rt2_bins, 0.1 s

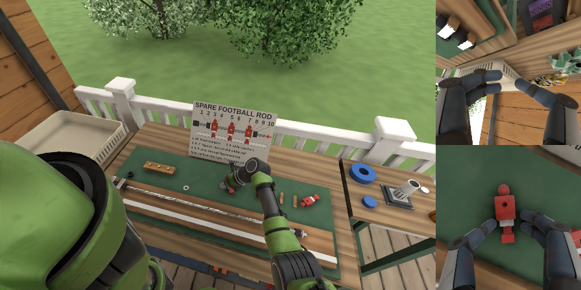R 556 218 35, 25 24 -94, 69 -73 0, 40, tips 0 -29 146, 12 28 147, -12 28 147. L 151 689 185, 22 60 -77, -94 35 0, 18, tips 0 18 130, 12 -17 130, -12 -17 130. Base. Head 29 47. Camera 101 39 837, 60 33 -73, 48 -88 0

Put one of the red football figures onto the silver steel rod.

0 128 128 128 128 128 128 193 128 128 128 128 128 128 128 128 128 128 128 128 128 128 128 218 128 128 128 128 128 128 128 128 128 128 128 128 128 128
